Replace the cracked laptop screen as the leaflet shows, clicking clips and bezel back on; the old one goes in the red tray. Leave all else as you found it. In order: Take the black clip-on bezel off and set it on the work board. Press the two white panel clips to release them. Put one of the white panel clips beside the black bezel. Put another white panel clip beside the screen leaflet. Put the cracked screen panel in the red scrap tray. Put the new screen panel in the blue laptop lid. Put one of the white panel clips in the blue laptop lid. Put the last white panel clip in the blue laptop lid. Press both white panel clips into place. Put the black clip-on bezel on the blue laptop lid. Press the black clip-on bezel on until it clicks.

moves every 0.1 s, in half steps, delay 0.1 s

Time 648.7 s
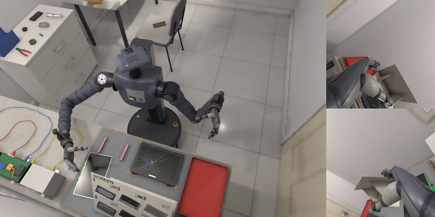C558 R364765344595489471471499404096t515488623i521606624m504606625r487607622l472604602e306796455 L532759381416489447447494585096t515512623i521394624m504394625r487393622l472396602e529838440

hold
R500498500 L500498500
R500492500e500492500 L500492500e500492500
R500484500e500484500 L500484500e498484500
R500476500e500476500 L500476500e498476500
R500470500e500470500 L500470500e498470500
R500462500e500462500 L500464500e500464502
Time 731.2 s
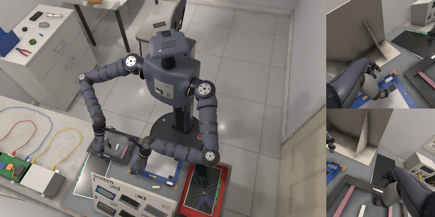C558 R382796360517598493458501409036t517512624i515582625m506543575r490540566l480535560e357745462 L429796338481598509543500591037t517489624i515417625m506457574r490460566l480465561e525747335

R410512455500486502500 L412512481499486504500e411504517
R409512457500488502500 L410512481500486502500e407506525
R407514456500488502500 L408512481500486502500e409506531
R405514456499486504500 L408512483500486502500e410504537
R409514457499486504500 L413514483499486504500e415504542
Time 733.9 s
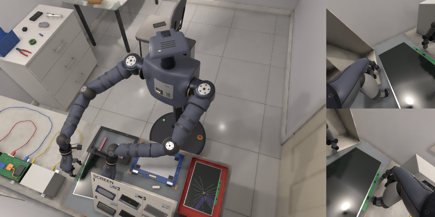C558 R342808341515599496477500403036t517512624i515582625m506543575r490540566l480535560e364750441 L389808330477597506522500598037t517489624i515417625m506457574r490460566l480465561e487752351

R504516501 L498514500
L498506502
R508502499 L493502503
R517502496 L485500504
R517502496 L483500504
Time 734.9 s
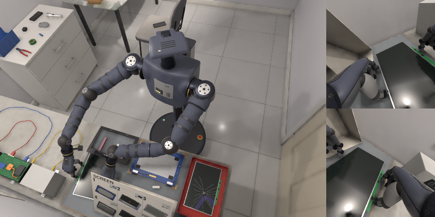C558 R344809339522597495477500403036t512512624i513583625m506543575r490540566l480535560e365751439 L386810329471596506521500598037t512489624i513418625m506457574r490460566l480465561e486753352

R505496477 L490494486
R503496476 L490494484
R505494479 L490492486
R505490480 L492490489
R506484485 L493482495e494484497
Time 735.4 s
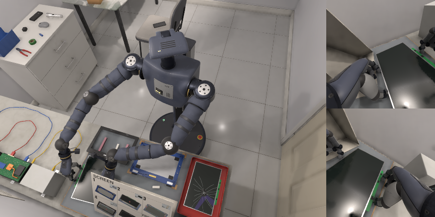C558 R343809334523597495477500403036t513512624i513583625m506543575r490540566l480535560e369751432 L385809324471595506522500598037t511489624i513417625m506457574r490460566l480465561e485753353

R507476491 L492474501
R509464495 L493462503
R508454497 L495454505
R508460497e491478509 L495460505
R510478497 L495476505
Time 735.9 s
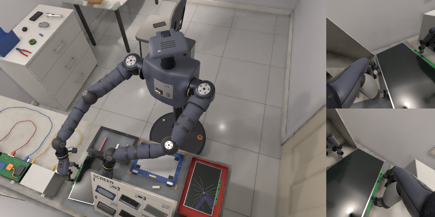C558 R343800334523597495477500403036t513512624i513583625m506543575r490540566l480535560e367747433 L385800323470595506521500598037t511489623i513417625m506457574r490460566l480465561e486748351

hold
hold
L493498503
hold
hold
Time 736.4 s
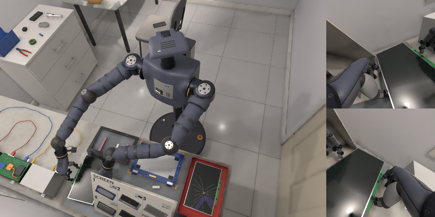C558 R343800334523597495477500403036t513512624i513583625m506543575r490540566l480535560e367746433 L385800323471595506521500598037t511489623i513417625m506457574r490460566l480465561e486748351

hold
R535496523498496498500 L523494538500498502500
R564494550498492498500 L551492568500496502500
R578492564498492498500 L565490582500494502500e555510470
R578490564498492498500 L565490580502494502500e546506476
R576492563500492498500 L564492578502494500500e539510483
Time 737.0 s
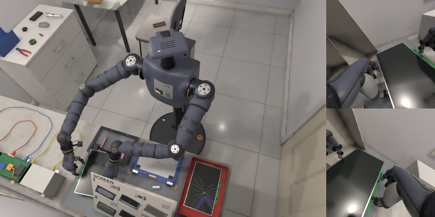C558 R354799345523597495481500402036t512512624i513583625m506543575r490540566l480535560e359747451 L397799336470595504517501598037t511488623i513417625m506457574r490460566l480465561e497750344

R576494561500492498500 L562494578502494500500e532512488
R576496563501492496500 L562494578500496500500e527514492
R572494559499492496500 L558492573500496500500e521512495
R549494537 L536494548
R525496512 L510498518
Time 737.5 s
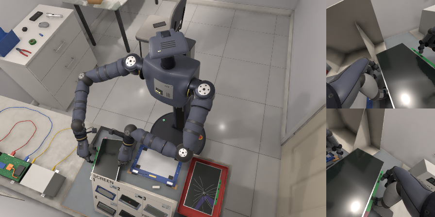C558 R371798361523597496487499401036t512512624i513583625m506543575r490540566l480535560e356745467 L414797355470595503512501599037t511488623i513417625m506457574r490460566l480465561e504753342

hold
L494500501502500502500
R510498497500498498500
L495494503
hold
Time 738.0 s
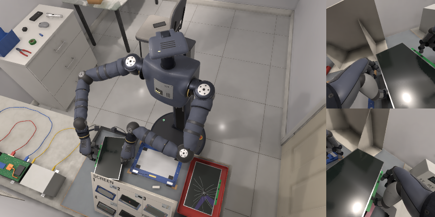C558 R372798362523597497487500401036t512512624i513583625m506543575r490540566l480535560e356745467 L415798356470595503512500599037t511488623i513417625m506457574r490460566l480465561e504754342

L494498501
Re500492498 Le498494502
R510498497e501488496 Le497490504
Re503486496 Le499490504
R510500499e503486496 Le499490504
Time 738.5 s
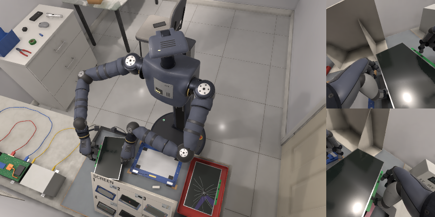C558 R372798362523597497487500401036t512512624i513583625m506543575r490540566l480535560e356742467 L415798356470595503512500599037t511488623i513417625m506457574r490460566l480465561e504752343

Re503484496 Le499486506
Re505484497 Le499484506
Re505480495 Le499482508
R510500497e505478495 Le499480508
Re505478493 Le499478508
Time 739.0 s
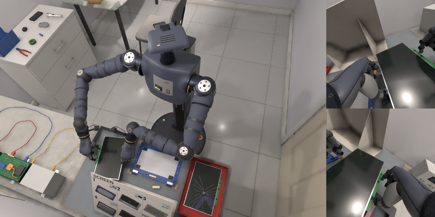C558 R371798362523597497487500401036t512512624i513583625m506543575r490540566l480535560e357737466 L415798356470595503512500599037t511488623i513417625m506457574r490460566l480465561e505747344

Re505478495 Le499480510
Re507478495 Le499480510
Re507478493 Le499478510
Re507478493 Le499478510
Re507478493 Le498478512
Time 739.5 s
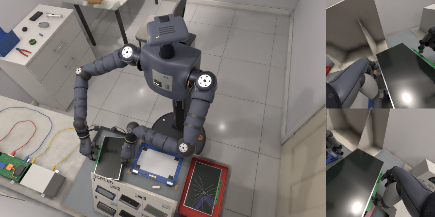C558 R371798362523597497487500401036t512512624i513583625m506543575r490540566l480535560e359730464 L415798356470595503512500599037t511488623i513417625m506457574r490460566l480465561e505741347

Re507478491 Le498476512
Re507478491 Le496476512
Re507480491 Le496478512
Re509480491 Le496478512
R510498499e509480491 Le496478512
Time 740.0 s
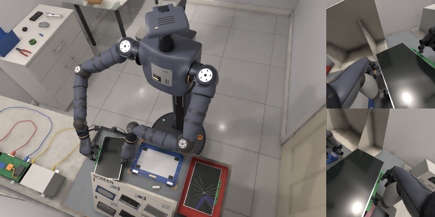C558 R372798361523597497487500401036t512512624i513583625m506543575r490540566l480535560e361724462 L415798356470595503512500599037t511488623i513417625m506457574r490460566l480465561e505735349

Re507484493 Le497482510
Re507488493 Le497486508
hold
Re505494497 L493494503e497492506
Le497492504
